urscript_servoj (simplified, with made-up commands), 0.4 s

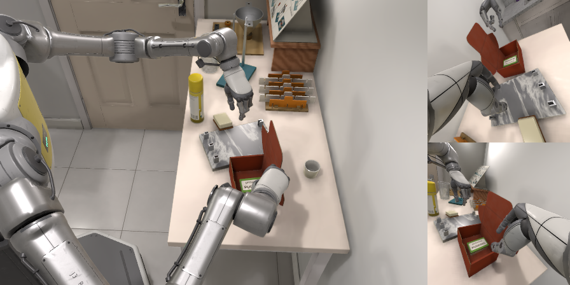R joints 21 66 -25 117 74 -38 21, 619 -276 176, 9 48 -87, 88 38 30, 14, tips 15 29 134, 16 72 136, 7 47 80, -11 43 71. L joints 55 28 -39 87 74 -76 -30, 695 38 141, 4 0 -100, -14 99 -1, 23, tips 14 -23 134, 16 -78 135, 7 -47 81, -11 -43 71. Torso joints 799. Base. Camera 262 -780 1011, 27 61 -74, 92 -39 0
right: servoj([0.3656, 1.1505, -0.4426, 2.0499, 1.2915, -0.6580, 0.3609])
right: rq_move(220)
right: set_thumb([0.015, 0.029, 0.134])
right: set_index([0.016, 0.072, 0.136])
right: set_middle([0.007, 0.047, 0.080])
right: set_ring([-0.011, 0.043, 0.071])
left: servoj([0.9553, 0.4882, -0.6795, 1.5139, 1.2987, -1.3209, -0.5298])
left: rq_move(199)
left: set_thumb([0.014, -0.023, 0.134])
left: set_index([0.016, -0.078, 0.135])
left: set_middle([0.007, -0.047, 0.081])
left: set_ring([-0.011, -0.043, 0.071])
set_torso([0.799])
set_base([0.000, 0.000, 0.0000])

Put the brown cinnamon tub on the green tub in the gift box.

right: servoj([0.3646, 1.1514, -0.4418, 2.0513, 1.2919, -0.6577, 0.3613])
right: rq_move(221)
right: set_index([0.016, 0.071, 0.136])
right: set_middle([0.006, 0.047, 0.080])
left: servoj([1.0138, 0.4742, -0.6741, 1.3731, 1.3480, -1.4488, -0.2019])
left: rq_move(142)
left: set_thumb([0.011, -0.008, 0.133])
left: set_index([0.016, -0.094, 0.135])
